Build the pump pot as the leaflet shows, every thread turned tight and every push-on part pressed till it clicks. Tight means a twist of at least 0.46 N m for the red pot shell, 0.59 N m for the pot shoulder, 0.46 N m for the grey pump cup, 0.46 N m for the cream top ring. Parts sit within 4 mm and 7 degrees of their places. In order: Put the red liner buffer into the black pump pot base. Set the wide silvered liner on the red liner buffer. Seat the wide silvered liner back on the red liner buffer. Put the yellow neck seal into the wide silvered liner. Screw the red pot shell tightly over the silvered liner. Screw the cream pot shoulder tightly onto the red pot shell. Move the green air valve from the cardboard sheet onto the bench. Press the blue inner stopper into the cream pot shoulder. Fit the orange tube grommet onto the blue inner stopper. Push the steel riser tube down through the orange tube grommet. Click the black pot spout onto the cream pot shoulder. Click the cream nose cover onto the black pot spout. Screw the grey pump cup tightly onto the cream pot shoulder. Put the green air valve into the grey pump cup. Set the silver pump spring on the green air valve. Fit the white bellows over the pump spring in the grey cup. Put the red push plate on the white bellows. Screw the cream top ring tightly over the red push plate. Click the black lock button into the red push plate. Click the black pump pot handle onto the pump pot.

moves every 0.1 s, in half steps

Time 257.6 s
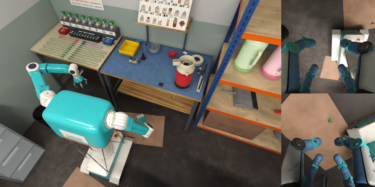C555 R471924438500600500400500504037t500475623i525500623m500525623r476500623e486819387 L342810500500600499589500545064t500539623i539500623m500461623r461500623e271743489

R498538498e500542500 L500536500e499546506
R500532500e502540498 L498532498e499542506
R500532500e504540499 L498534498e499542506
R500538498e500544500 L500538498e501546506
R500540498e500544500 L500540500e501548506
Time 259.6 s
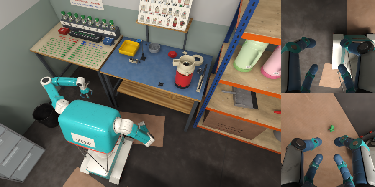C555 R471967438500600499400500504037t500475623i525500623m500525623r476500623e488865385 L342853500500600499589500545064t500539623i539500623m500461623r461500623e269794496

R502524500e505538493 L500522498e501542508
R502516502e501528494 L500516500e501534506
R500508502e495518495 L498508500e500522502
R500504502502500498500e492510497 Le500514500
hold
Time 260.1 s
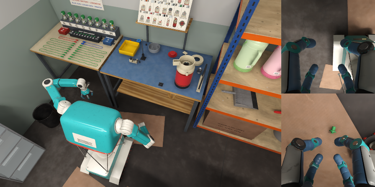C555 R471970439500600500400500504037t500475623i525500623m500525623r476500623e488872383 L342856500500600500589500545064t500539623i539500623m500461623r461500623e269802497

R500498500
hold
hold
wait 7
R498506498e491512496 L500506498e502520502
R497522495498500502500e481532491 L500524498e503550505
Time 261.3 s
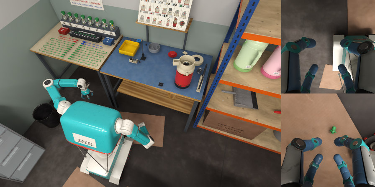C555 R471972439500600500400500504037t500475623i525500623m500525623r476500623e487873383 L342858500500600500589500545064t500539623i539500623m500461623r461500623e269803497

R497540491e478548488 L500540498498500502500e503574509
R499548494e477554490 L500548500e503580509
R500548500e477554494 L500548500e501576506
R500542502e479552494 L500542498e503570507
R503530505e485546491 L500528498502500500500e503562509
